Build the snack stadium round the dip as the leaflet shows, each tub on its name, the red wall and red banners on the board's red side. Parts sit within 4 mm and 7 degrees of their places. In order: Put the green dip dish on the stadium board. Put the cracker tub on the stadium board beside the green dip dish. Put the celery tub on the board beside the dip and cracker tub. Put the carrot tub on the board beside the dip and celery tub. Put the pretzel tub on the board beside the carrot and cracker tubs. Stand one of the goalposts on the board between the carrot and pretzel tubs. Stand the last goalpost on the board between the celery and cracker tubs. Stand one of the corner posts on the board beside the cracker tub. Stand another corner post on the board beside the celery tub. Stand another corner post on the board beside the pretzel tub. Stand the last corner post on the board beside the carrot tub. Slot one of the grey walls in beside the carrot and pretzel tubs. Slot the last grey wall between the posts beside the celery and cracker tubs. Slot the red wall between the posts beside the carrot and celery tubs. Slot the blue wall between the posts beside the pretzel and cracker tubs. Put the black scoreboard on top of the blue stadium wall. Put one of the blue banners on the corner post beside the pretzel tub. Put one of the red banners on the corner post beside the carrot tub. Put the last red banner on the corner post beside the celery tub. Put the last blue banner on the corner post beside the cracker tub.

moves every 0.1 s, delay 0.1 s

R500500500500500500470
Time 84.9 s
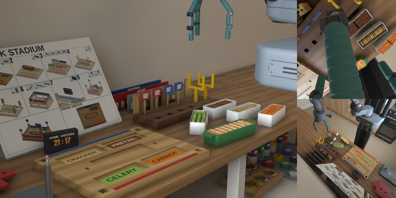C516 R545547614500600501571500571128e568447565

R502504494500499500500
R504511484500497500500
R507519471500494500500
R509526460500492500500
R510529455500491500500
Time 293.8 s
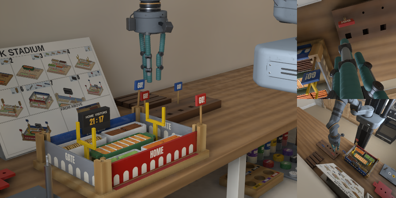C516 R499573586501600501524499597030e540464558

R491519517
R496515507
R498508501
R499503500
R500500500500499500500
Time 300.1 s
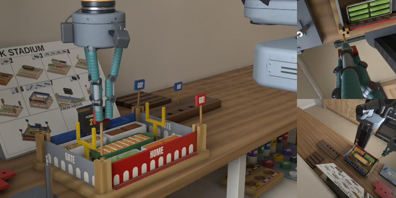C516 R475564462499600501526500597013e520461487

R499504500500500499500
R500506500
R500506499
R500506500
R500505500
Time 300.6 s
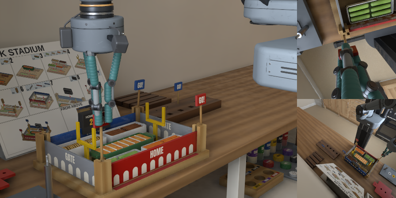C516 R475567462500600501526499597013e519463486

R500505500
R500505500
R500506500
R500506500
R500505500
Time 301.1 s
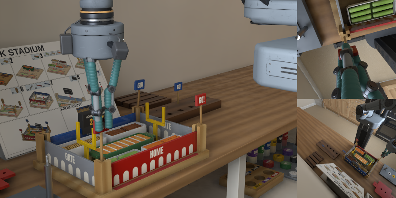C516 R475570462500600501526499597013e518464486

R500505500
R500505500
R500504500
hold
hold
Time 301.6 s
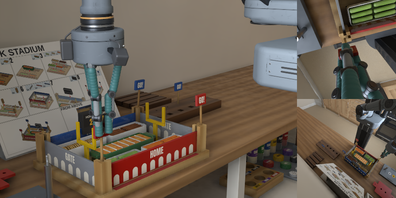C516 R475572462500600501526499597013e517465485

hold
R500500500500500500510
R500500500500500500503
R500500500500500500516
hold
hold
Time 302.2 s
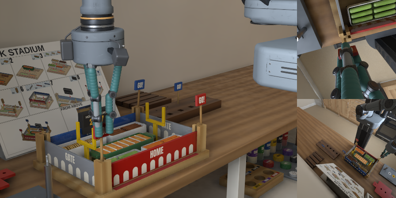C516 R475572462500600501526499597018e517465485

hold
hold
hold
hold
hold
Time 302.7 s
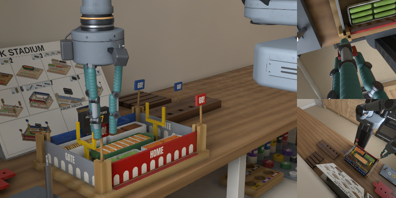C516 R475572462500600501526499597030e517465485

hold
R500498500
R500488500
R500478502
R503473509
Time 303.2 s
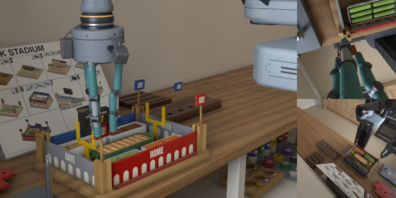C516 R475570462500600501526499597030e518464486

R507476520
R511487535
R514499547
R516504552
R517504552500499499500
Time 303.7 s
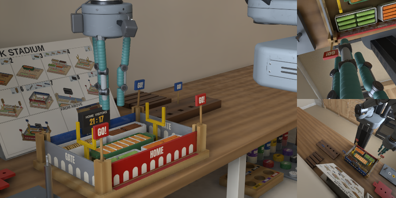C516 R479561476499600501526499597030e525456496

R516504551
R516505551
R516505553
R516504553500500500500
R516504552
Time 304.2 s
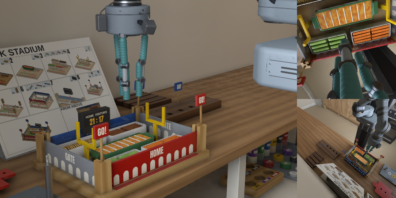C516 R489564508500600500525500597030e534452517

R517504552e515501530
R516504553
R516504552
R516505552
R516505552500499500500
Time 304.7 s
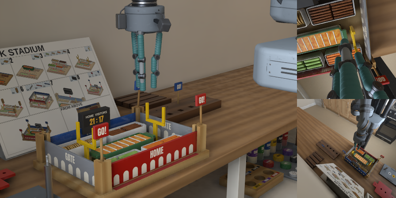C516 R497566534500600500525500597030e540452531

R516504551
R516504553
R516504552
R516505552
R516505552
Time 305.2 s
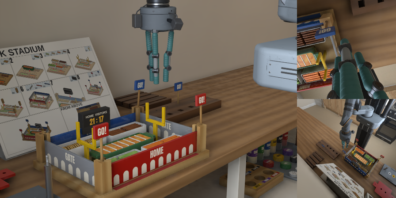C516 R507569565500600500524500597030e547455550

R515504552
R515504553
R516505552
R516505552
R516504552501499500500
